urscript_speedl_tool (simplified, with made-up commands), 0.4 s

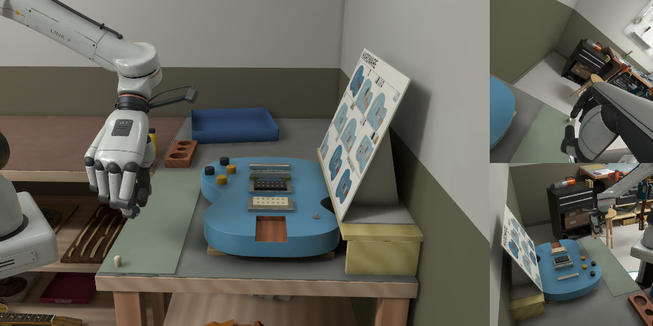R -210 420 853, 1 100 2, -15 2 -99, 8, tips 24 46 155, 25 88 157, 9 61 105, -14 57 94, -31 55 85. Base. Camera 512, 0 35 94, 100 0 0

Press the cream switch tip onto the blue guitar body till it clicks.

speedl(in_tool([-0.058, 0.116, 0.072, 0.01, 0.00, 0.80]), a=5)
rq_move(241)
set_thumb([0.000, 0.000, 0.000])
set_index([0.000, 0.000, 0.000])
set_middle([0.000, 0.000, 0.000])
set_ring([0.000, 0.000, 0.000])
set_little([0.000, 0.000, 0.000])
set_base([0.000, 0.000, 0.000])
